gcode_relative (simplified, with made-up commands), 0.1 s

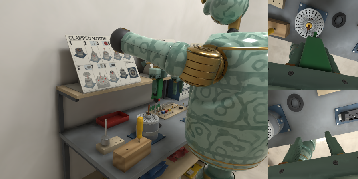R 368 -224 236, -1 1 -100, -1 -100 -1, 56. L 377 -24 276, -1 0 -100, 8 -100 0, 42. Base. Camera -194 779 548, 65 -71 -27, -73 -68 5

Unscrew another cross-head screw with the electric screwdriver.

T2 G91 G1 X0.0 Y0.0 Z0.0 A0.0 B0.0 C0.0 S31.8
